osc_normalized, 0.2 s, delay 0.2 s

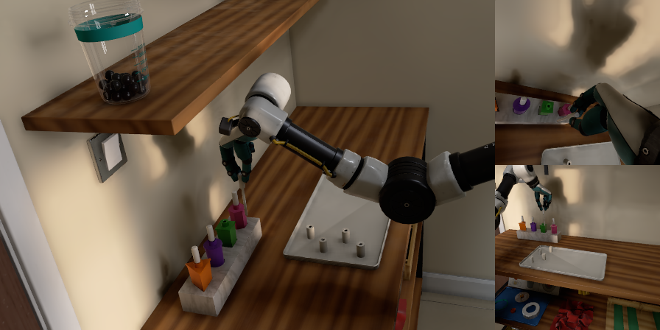R 662 -308 218, -1 1 -100, 86 -52 -1, 6, tips 15 35 125, 24 57 126, 6 56 126, -10 41 64, -21 39 58. Base. Camera 330 637 758, 28 -84 -46, -96 -25 -14

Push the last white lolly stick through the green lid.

[0.077, 0.039, 0.006, 0.000, 0.000, 0.000, 1.00, 0.000, 0.000, 0.000, 0.000, 0.000, 0.000, 0.000, 0.000, 0.000, 0.000, 0.000, 0.000, 0.000, 0.000, 0.000, 0.000, 0.000, 0.000]
